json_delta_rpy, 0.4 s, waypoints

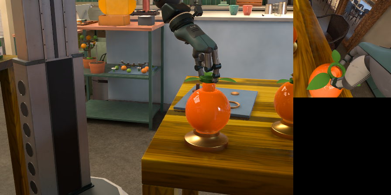R 701 -5 192, 7 21 -97, 94 -33 0, 28, tips 15 16 124, 15 74 125, 6 45 63. Camera 1203 -741 409, -67 68 -30, 71 70 -1

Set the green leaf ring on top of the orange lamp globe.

{"arm": {"position": {"x": 0.1, "y": 0.3, "z": -11.5}, "rotation": {"roll": 0.0, "pitch": 0.0, "yaw": 0.1}, "grip": 0.14, "thumb": {"thumb_x": 0.8, "thumb_y": 10.6, "thumb_z": -1.8}, "index": {"index_x": 1.2, "index_y": -10.7, "index_z": -1.9}, "middle": {"middle_x": 0.0, "middle_y": 0.1, "middle_z": 0.0}}}
